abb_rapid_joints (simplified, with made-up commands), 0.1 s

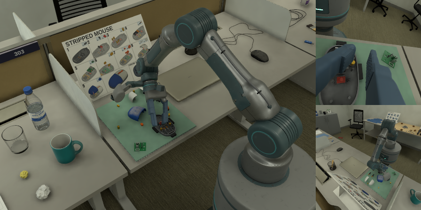R joints -8 51 93 27 86 7, 438 168 63, -74 35 -58, 31 93 17, 26. Torso joints 84. Base. Camera -283 645 981, 60 -41 -69, -58 -81 -3
MoveAbsJ [-7.7,50.8,92.9,26.7,86.5,6.9], v10, fine, tool0;
g_MoveTo 26.0;
Set_torso [83.6];
Set_base [0.0,0.0,0.0];

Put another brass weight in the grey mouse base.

MoveAbsJ [-7.7,51.4,90.3,35.3,84.6,13.9], v400, fine, tool0;
Set_base [-0.1,0.1,0.0];
